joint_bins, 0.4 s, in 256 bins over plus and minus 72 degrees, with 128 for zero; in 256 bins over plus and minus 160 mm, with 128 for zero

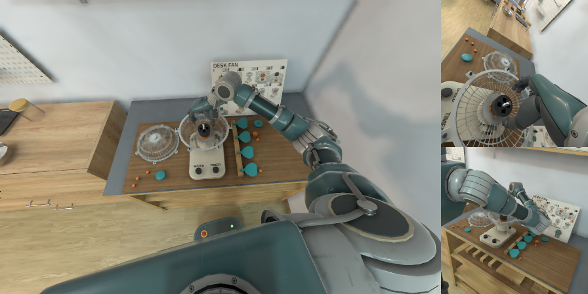R joints 47 36 -50 102 65 -70 -12, 538 -40 220, 1 -1 -100, 50 87 -1, 68, tips 15 5 125, 24 88 126, 7 88 125, -10 41 64, -22 40 57. Torso joints 842. Base. Head -14 60. Camera 118 -19 726, 48 -11 -87, -23 -97 0

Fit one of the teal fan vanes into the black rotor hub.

129 128 129 129 129 127 129 182 128 128 128 128 128 128 128 128 128 128 128 129 129 128 129 128 128 128 128 128 128
